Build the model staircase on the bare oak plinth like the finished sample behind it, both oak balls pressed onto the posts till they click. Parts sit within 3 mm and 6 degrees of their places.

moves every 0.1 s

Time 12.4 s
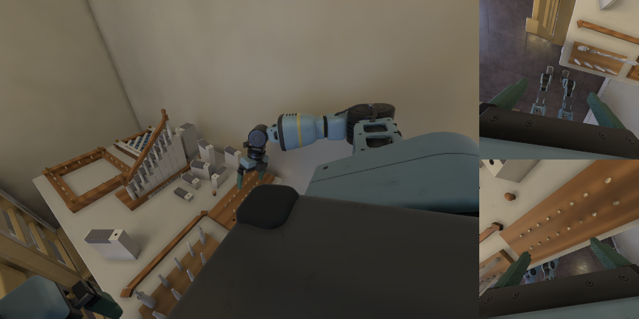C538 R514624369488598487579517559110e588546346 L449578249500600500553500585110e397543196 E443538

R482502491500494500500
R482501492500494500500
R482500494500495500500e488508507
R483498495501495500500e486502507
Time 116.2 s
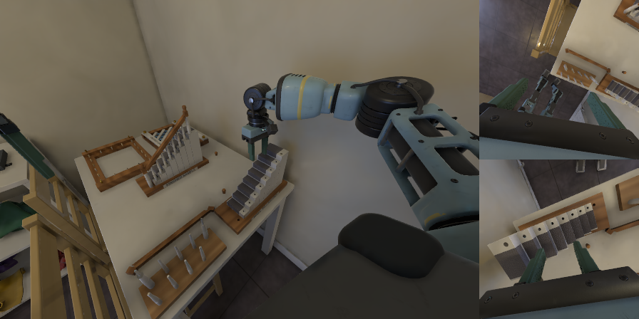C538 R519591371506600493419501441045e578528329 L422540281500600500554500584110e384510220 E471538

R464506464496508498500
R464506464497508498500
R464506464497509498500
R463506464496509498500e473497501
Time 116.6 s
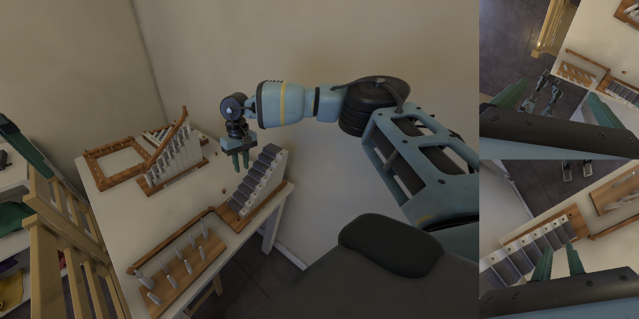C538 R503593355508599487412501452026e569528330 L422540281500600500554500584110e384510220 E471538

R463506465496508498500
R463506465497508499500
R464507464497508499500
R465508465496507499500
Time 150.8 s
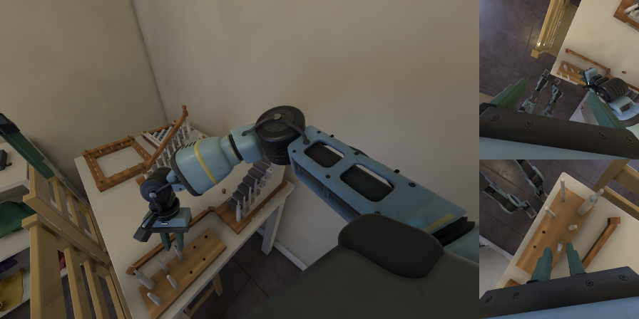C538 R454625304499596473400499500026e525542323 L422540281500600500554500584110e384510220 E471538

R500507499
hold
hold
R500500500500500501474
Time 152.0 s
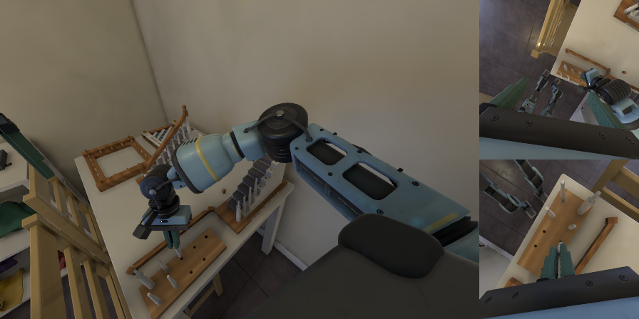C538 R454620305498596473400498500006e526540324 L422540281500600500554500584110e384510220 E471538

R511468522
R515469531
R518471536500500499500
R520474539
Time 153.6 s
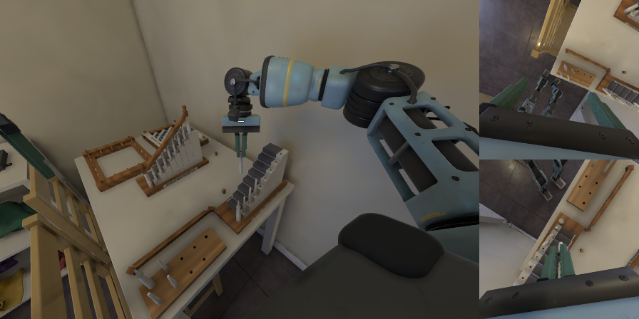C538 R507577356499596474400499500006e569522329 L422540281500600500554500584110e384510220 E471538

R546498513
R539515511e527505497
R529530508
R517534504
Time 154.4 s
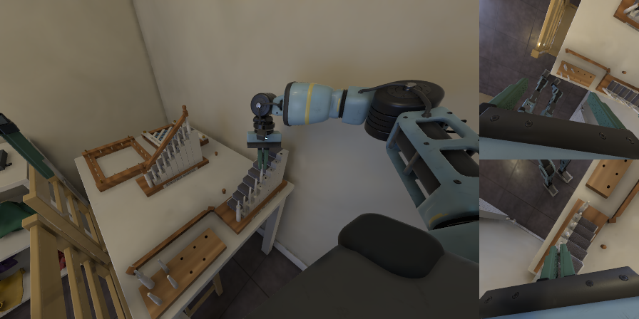C538 R524595360500596474400500501006e583530328 L422540281500600500554500584110e384510219 E471538

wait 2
R500500500
R500501500
R500505500
R500509500
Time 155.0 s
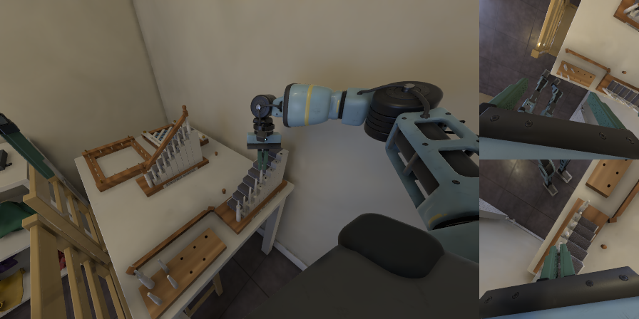C538 R524596360500596474400500501006e583530328 L422540281500600500554500584110e384510220 E471538

R500508500
R500505501
R500503501
R500504500
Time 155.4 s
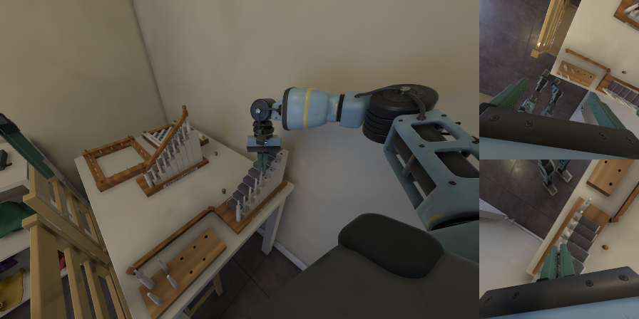C538 R524598361500596474400500501006e583532328 L422540281500600500554500584110e384510220 E471538

R500505500
R500506500
R500505500
R500503500500499500500
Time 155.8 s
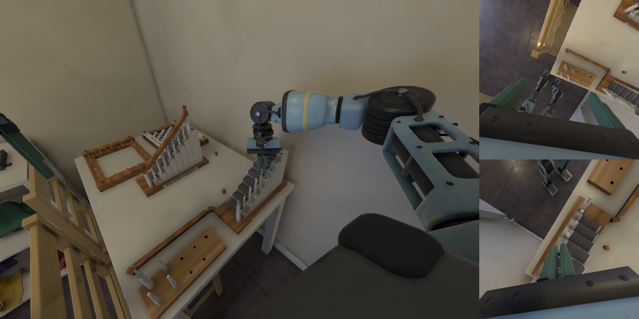C538 R524601361500596474400500501006e583533329 L422540281500600500554500584110e384510220 E471538

R500503500
R500504500
hold
hold
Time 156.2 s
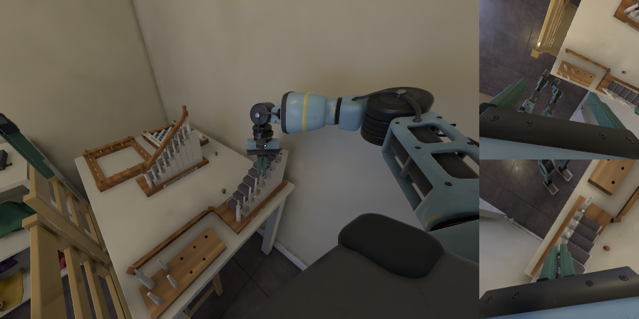C538 R524602361500597474400500500006e583533329 L422540281500600500554500584110e384510220 E471538

R500502500500500500513
hold
hold
hold
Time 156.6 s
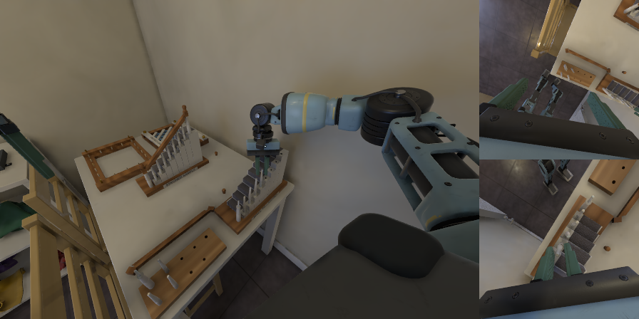C538 R524602361500597474400500500019e583533329 L422540281500600500554500584110e384510219 E471538

R500492500
R499478500
R496466496
R490461489e498480497
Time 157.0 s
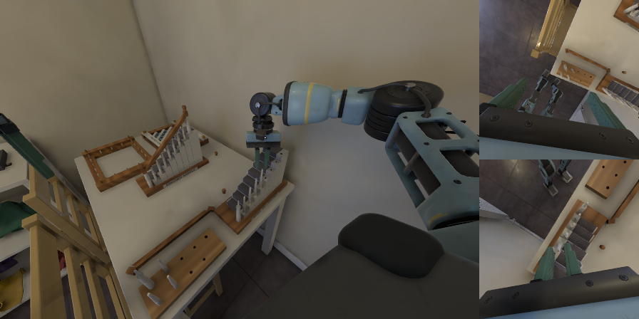C538 R523592359500597474400500500019e583530328 L422540281500600500554500584110e384510220 E471538

R481466480
R472480470
R468496464500499499507
R466502463
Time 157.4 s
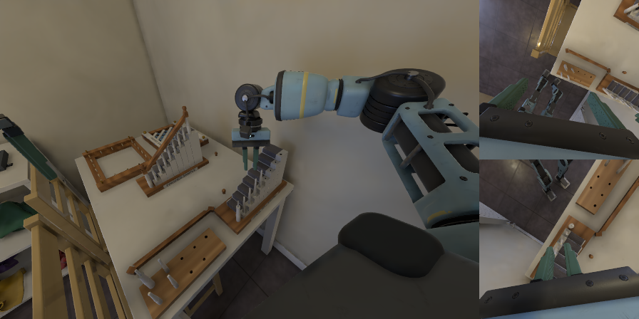C538 R512585349501597474400500499019e579525328 L421541282500600500554500584110e383511220 E471538

R467508463e481496502
R467512463e478496502
R467514463
R467513464
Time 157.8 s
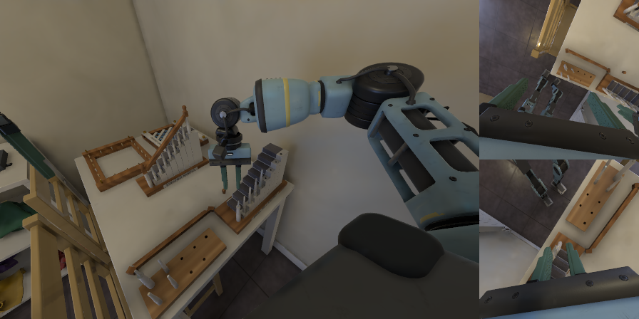C538 R495590330501597474400501499026e570523329 L422540281500600500554500584110e384510220 E471538

R468515464
R467514464500500501500
R467514464
R467514464e465500497
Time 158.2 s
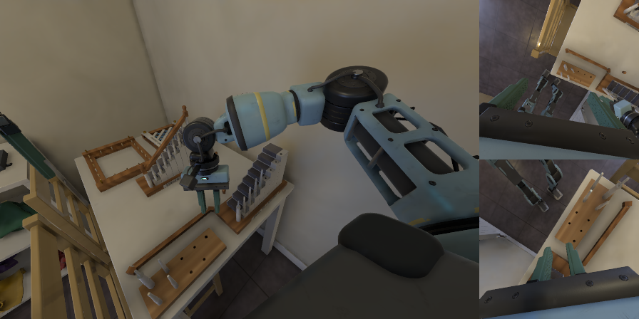C538 R480596314501597474400501499026e556524329 L422541281500600500554500584110e383510220 E471538

R467514464
R467515464
R468516465
R469517465
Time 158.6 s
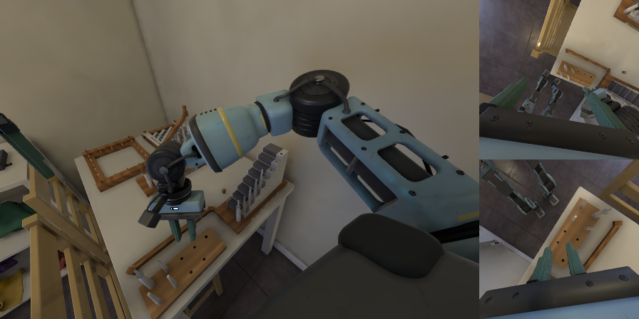C538 R466603299501597474400501499026e539526326 L422540281500600500554500584110e384510220 E471538

R472518468
R476519473
R482519479
R489518486
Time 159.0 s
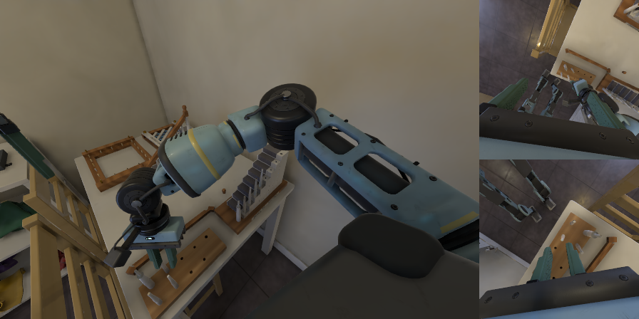C538 R456611288501597474400501499026e525531322 L422540281500600500554500584110e384510220 E471538

R495514493
hold
R500501500
hold
hold
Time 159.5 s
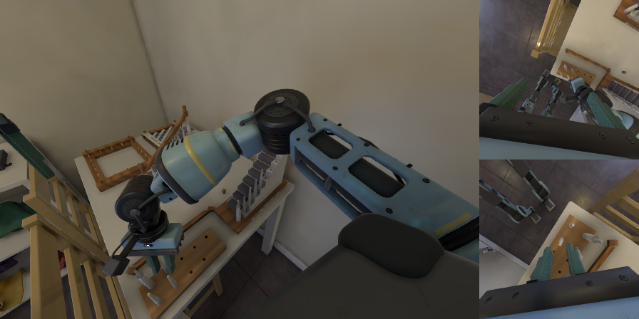C538 R455614286501597474400500499026e523533321 L422540281500600500554500584110e384510220 E471538

R500510499500501501500
R499520497499501502500
R499524497
R499522498
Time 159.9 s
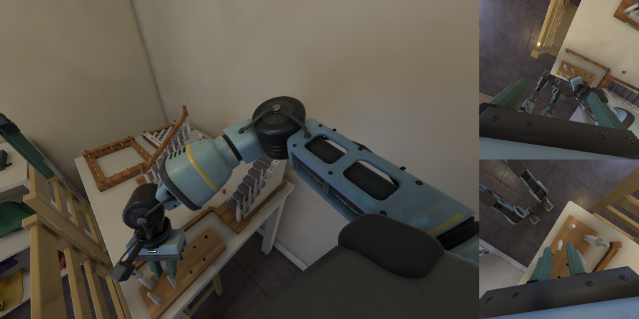C538 R455621286499596473400499500026e523537322 L422540281500600500554500584110e384510220 E471538

R500518498
R501513499
R500507500
hold
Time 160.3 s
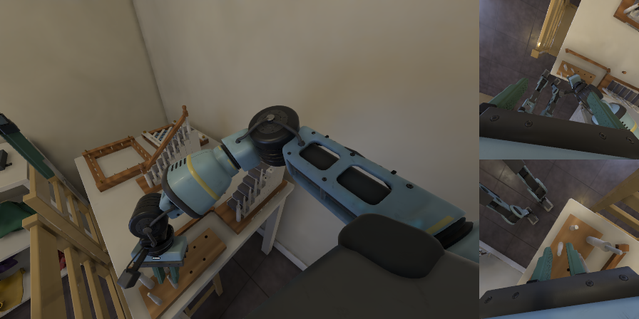C538 R455627285499596473400499500026e521541321 L422540281500600500554500584110e384510220 E471538

hold
R500500500500500500474
hold
hold
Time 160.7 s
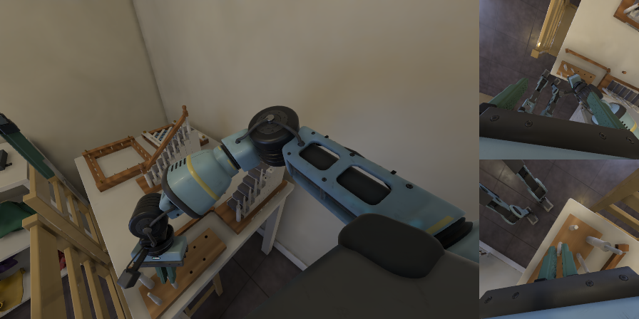C538 R455627285499596473400499500007e521541321 L422540281500600500554500584110e384510220 E471538

hold
hold
hold
R501488501
R505477501e507481502
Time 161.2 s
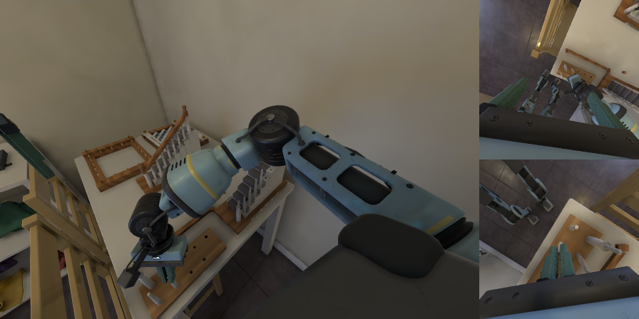C538 R455625285499596473400499500006e522539322 L422540281500600500554500584110e384510220 E471538

R517472503
R530473505
R540475508
R547480509
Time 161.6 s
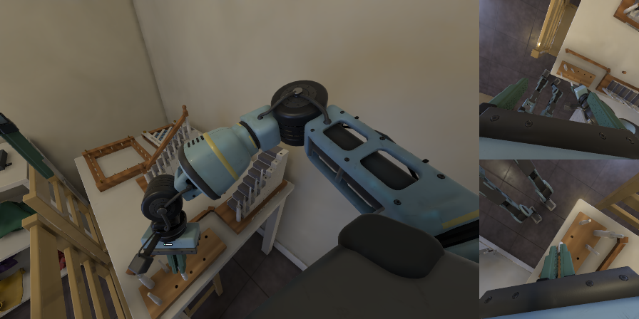C538 R464614287498596473400498500006e534529325 L422540281500600500554500584110e384510220 E471538

R550484509
R550486509
R551487510
R551488511
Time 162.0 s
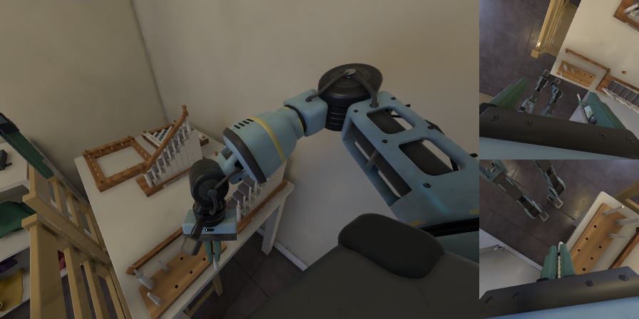C538 R489606291498596473400498500006e557523329 L422540281500600500554500584110e384510219 E471538

R549488513500500499500e553492497
R547487517
R545486524
R541486530
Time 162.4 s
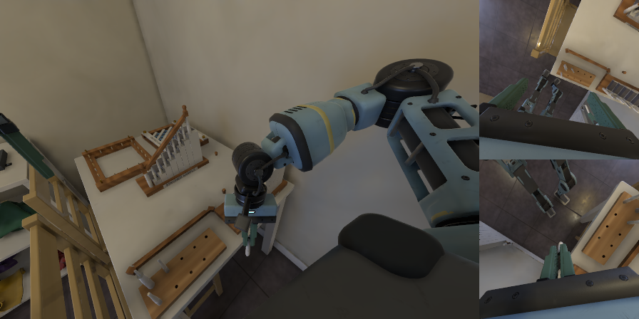C538 R510600299498596474400498500006e582522326 L422540281500600500554500584110e384510220 E471538

R535486536
R529486541500500498500e534502488
R522486546
R515486549
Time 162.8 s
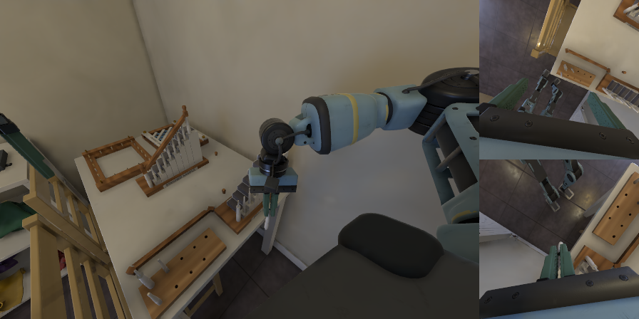C538 R523594316499596473400499500006e598524321 L422540281500600500554500584110e383510220 E471538

R510487551
R506488552
R504489552
R503490552e484496506
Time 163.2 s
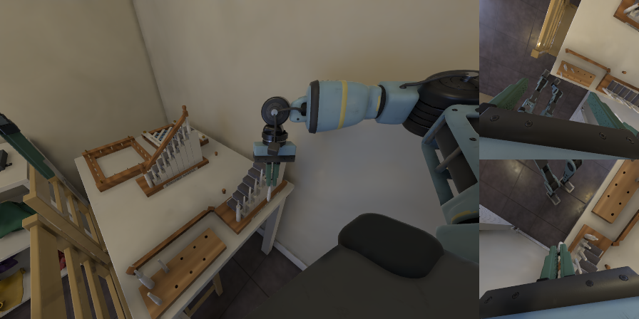C538 R527589338499596473400499500006e597524322 L422540281500600500554500584110e384510220 E471538

R503491551e480495507
R503493549
R502498544
R501502536
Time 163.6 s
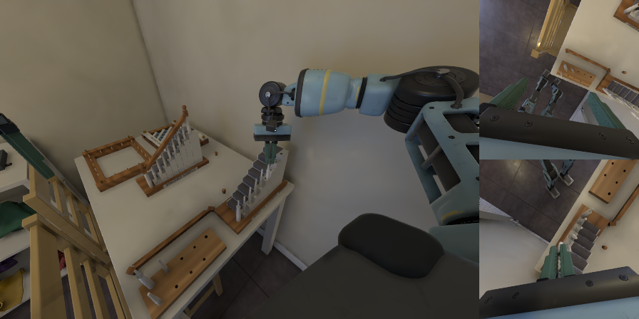C538 R529586359499596473400499500006e588524325 L422540281500600500554500584110e384510220 E471538

R501508524
R500511513
R500508506
hold
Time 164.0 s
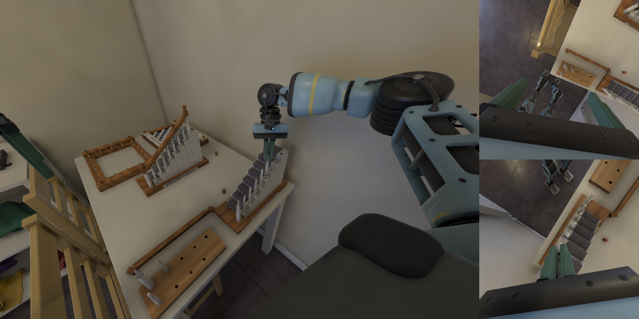C538 R529589366500596474400500500006e584526327 L422540281500600500554500584110e384510219 E471538

R500501500
hold
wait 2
R500504500
R500508500
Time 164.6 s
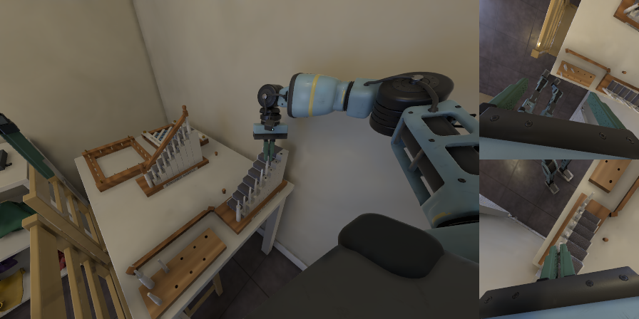C538 R529590366499597474400499500006e584526327 L422540281500600500554500584110e384510220 E471538

R500508500
R500505500
R500504500
R500504499
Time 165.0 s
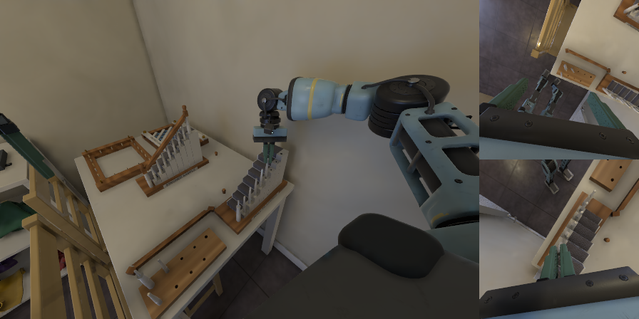C538 R529593366500597474400500500006e584528328 L422540281500600500554500584110e384510220 E471538

R500505500
R500505500
R500504500
R500504500
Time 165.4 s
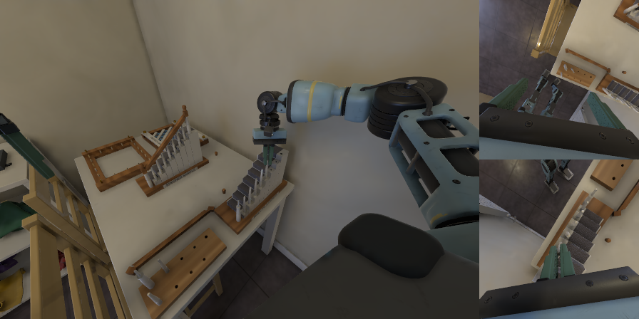C538 R529595366500597474400500500006e584528328 L422540281500600500554500584110e384510220 E471538

R500504500
R500504500
hold
hold
hold
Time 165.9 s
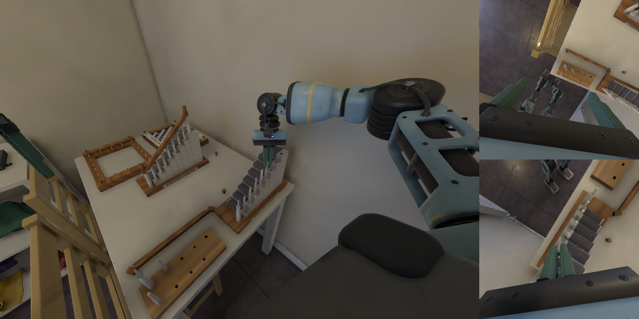C538 R529596366500597474400500500006e584529328 L422540281500600500554500584110e384510220 E471538

R500502500500500500513
hold
hold
hold
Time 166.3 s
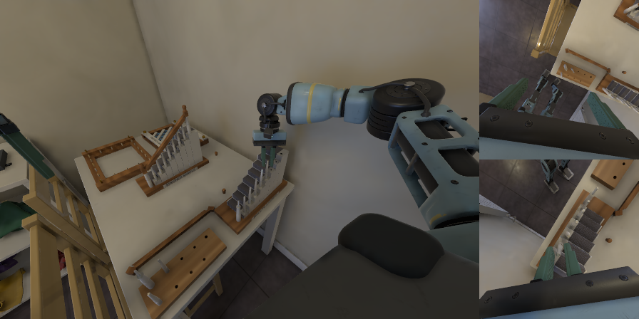C538 R530596366500597474400500500019e584529328 L422540281500600500554500584110e384510219 E471538

R500491499
R500476500
R495463496500503500500
R486459488501507499500e498479495
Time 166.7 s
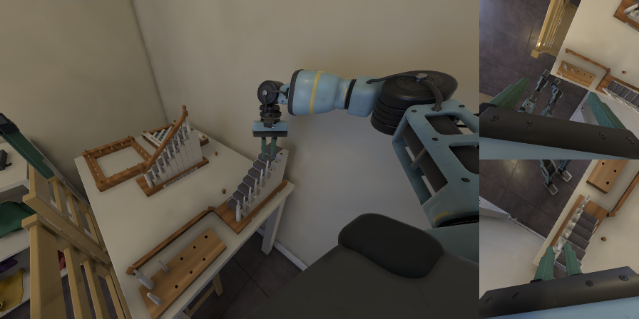C538 R528585365499597474400499504019e584526327 L422540281500600500554500584110e384510219 E471538

R475468479501509499500e495479495
R465484470500511500500e492484497
R460500465499513500507e489492500
R460508465500513500500
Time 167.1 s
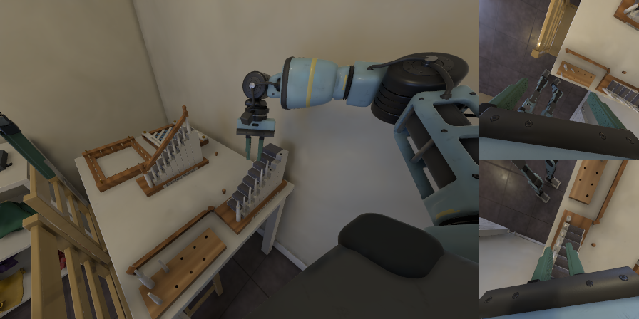C538 R512580352495597475402500521026e581519326 L422541281500600500554500584110e384510220 E471538

R460513465500514500500
R460515465500515501500
R461517466500516501500
R461517466500516500500e476495501
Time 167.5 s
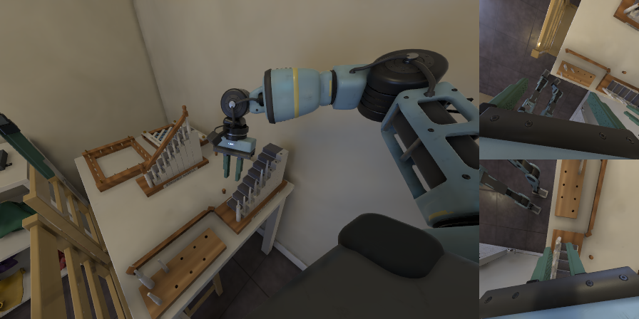C538 R495586337489597477410500543026e574518327 L422540281500600500554500584110e384510220 E471538

R461517466500516500500e471493500
R460517466500516500500
R460517466501516501500
R461518466501516500500
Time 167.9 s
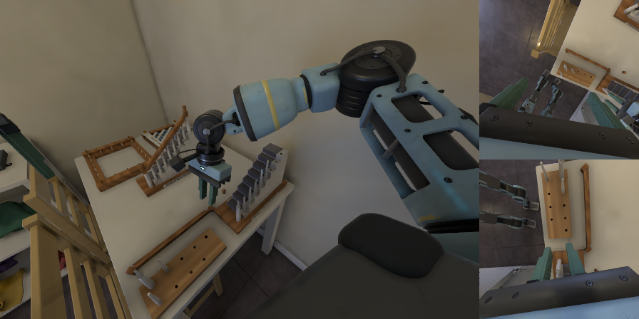C538 R477594322484597481422500563026e559515326 L422540281500600500554500584110e384510220 E471538

R462517467500515500500
R462518467500514501500
R461519467500514501500
R462519467500513500500
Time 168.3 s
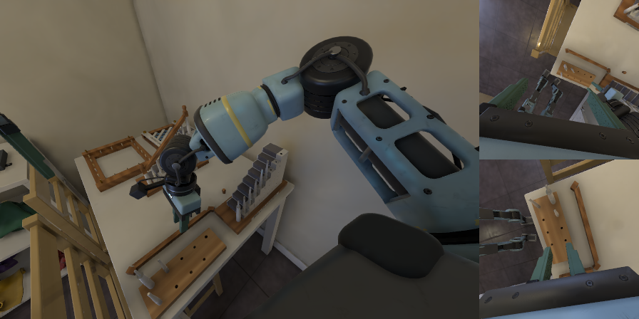C538 R462601309481597484436500577026e541514323 L422540281500600500554500584110e384510220 E471538

R465520470500511500500
R470521474500510500500e461502483
R478521481500507501500
R485519488500505501500
